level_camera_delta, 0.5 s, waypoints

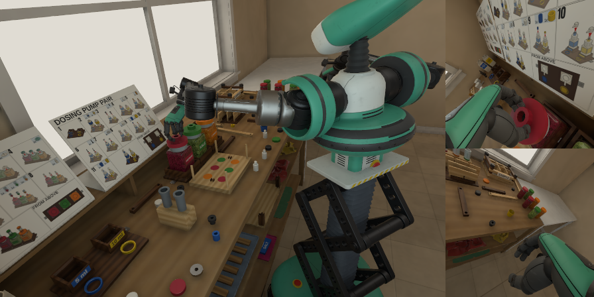R 509 462 1367, 1 100 0, -25 0 97, 32, tips 16 23 125, 23 70 126, 6 70 126, -10 40 66, -22 39 60. L -251 484 1020, 1 100 -1, 67 0 74, 31, tips 16 -24 124, 24 -70 125, 6 -70 125, -10 -40 65, -21 -39 59. Base. Camera 670, -5 48 87, 99 10 0

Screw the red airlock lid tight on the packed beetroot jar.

R500500500500500500499t500500500i501500500r500500500l500500499 L502502500502613499485t501474493i498513497m499512496r500500494l501500496 B500500500
